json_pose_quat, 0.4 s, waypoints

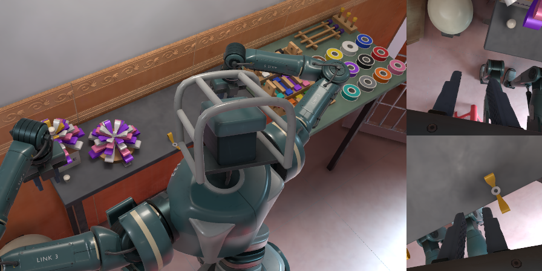R 351 -319 872, 0 2 -100, -32 -95 -2, 22. L 340 305 949, 1 0 -100, -6 -100 0, 35. Base. Camera -297 422 1943, 42 -44 -79, -61 -78 11
{"right": {"position": [0.351, -0.319, 0.872], "rotation": [0.009, -0.986, 0.165, 0.003], "gripper": 0.022}, "left": {"position": [0.340, 0.305, 0.949], "rotation": [0.001, 1.000, -0.028, 0.003], "gripper": 0.035}, "base": [0.000, 0.000, 0.000]}

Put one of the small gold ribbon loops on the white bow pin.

{"right": {"position": [0.341, -0.358, 0.826], "rotation": [0.004, -0.979, 0.204, 0.002]}, "left": {"rotation": [0.001, 1.000, -0.028, 0.004]}}
